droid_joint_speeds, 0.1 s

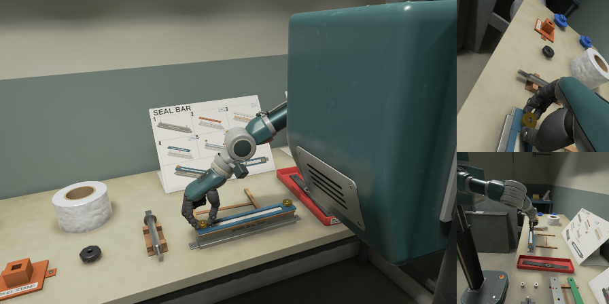R joints 82 12 -116 89 84 -25 -2, 457 163 66, -1 1 -100, 15 99 1, 16, tips 15 31 124, 25 62 126, 6 62 125, -9 40 59, -21 40 53. Torso joints 764. Camera -214 289 526, 89 -27 -37, -31 -95 -5

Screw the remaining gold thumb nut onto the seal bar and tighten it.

[-0.15, 0.10, 0.16, 0.30, -1.66, -0.34, 2.07, 0.98, 0.000, 0.000, 0.000, 0.000, 0.000, 0.000, 0.000, 0.000, 0.000, 0.000, 0.000, 0.000, -0.001, 0.004, -0.009, -0.001]
